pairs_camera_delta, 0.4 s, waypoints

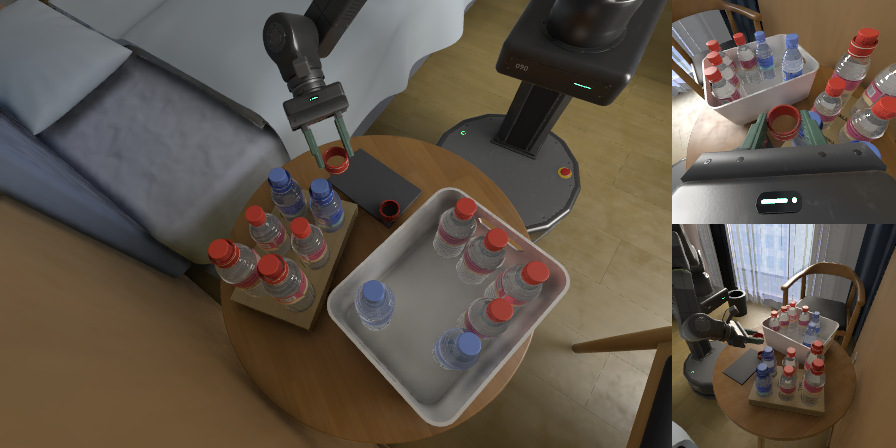R -2 -126 649, 36 92 13, -93 37 -4, 47. Camera 1450, -12 -41 -90

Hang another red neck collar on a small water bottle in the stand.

position x=-141 y=+76 z=-26 rotation rx=+1.6 ry=+5.9 rz=+12.6 grip=-1
